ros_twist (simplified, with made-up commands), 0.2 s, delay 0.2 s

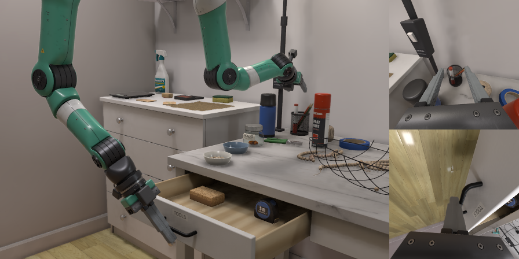R 195 -70 595, 44 40 -80, -11 91 39, 0. L -55 684 879, -37 83 -41, 91 41 0, 52. Base. Camera 914 -551 1030, -78 60 -20, 61 79 0

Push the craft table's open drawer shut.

right_twist: {linear: {x: -0.018, y: 0.175, z: -0.002}, angular: {x: 0.00, y: 0.00, z: 0.00}}
right_gripper: {position: 0.000}
left_twist: {linear: {x: 0.000, y: 0.000, z: 0.000}, angular: {x: 0.00, y: 0.00, z: 0.00}}
left_gripper: {position: 0.052}
cmd_vel: {linear: {x: 0.000, y: 0.000}, angular: {z: 0.00}}
